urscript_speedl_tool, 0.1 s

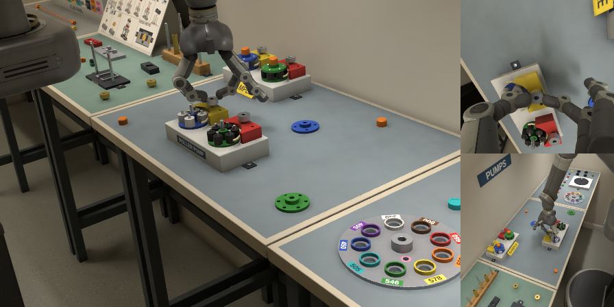R -89 519 1352, -1 100 0, 98 1 19, 18, tips 0 -22 158, 30 97 175, 0 19 159, -30 107 171. Base. Camera 602, -4 44 90, 100 10 0

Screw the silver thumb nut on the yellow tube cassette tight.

speedl(in_tool([0.000, 0.000, 0.000, 0.01, 0.02, 1.50]), a=5)
rq_move(250)
set_thumb([0.000, 0.000, 0.000])
set_index([0.000, 0.000, 0.000])
set_middle([0.000, 0.000, 0.000])
set_ring([0.000, 0.000, 0.000])
set_base([0.000, 0.000, 0.00])
